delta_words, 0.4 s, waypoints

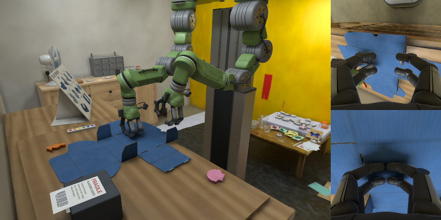R -159 431 858, -1 100 -2, 62 -1 -78, 4, tips 18 -10 130, 18 10 130, -18 9 130, -18 -9 130. L -7 340 820, -32 93 18, 57 34 -74, 39, tips 18 27 130, 18 -27 131, -18 -27 131, -18 28 130. Base. Camera 442, -1 34 94, 100 2 0

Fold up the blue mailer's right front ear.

R right 1 up 1 away 7 tipaway 1 ccw 1 open 57t500473506i500536505m500527502r500471503 L left 20 down 6 near 9 tipnear 3 tipright 4 close 21t500488500i500512500m500512500r500488500 B500500500
